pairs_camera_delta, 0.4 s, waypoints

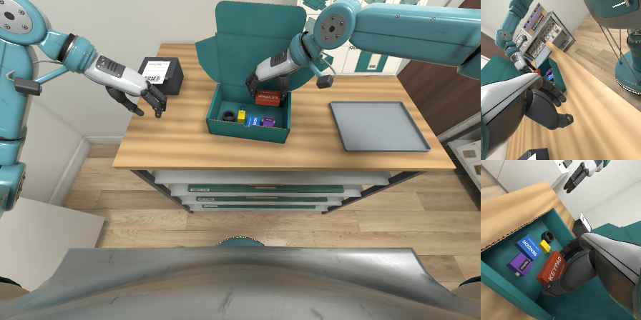R 78 -192 498, 4 28 96, -99 -13 8, 64, tips 16 4 126, 21 83 125, 4 84 125. L -232 -122 428, 0 39 92, -100 -1 0, 29, tips 15 -25 125, 21 -69 125, 4 -69 125. Base. Head 0 62. Camera 433, 0 -47 -88

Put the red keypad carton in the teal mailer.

R: position x=-1 y=+26 z=+55 rotation rx=+0.4 ry=-0.1 rz=+0.1 grip=-15 thumb thumb_x=+0 thumb_y=+21 thumb_z=+0 index index_x=-1 index_y=-17 index_z=-2 middle middle_x=+0 middle_y=-4 middle_z=-1 | L: position x=+0 y=+0 z=+0 rotation rx=+0.0 ry=+0.1 rz=+0.0 grip=-1 thumb thumb_x=+1 thumb_y=+0 thumb_z=+0 index index_x=+0 index_y=+0 index_z=+0 middle middle_x=+0 middle_y=+0 middle_z=+1
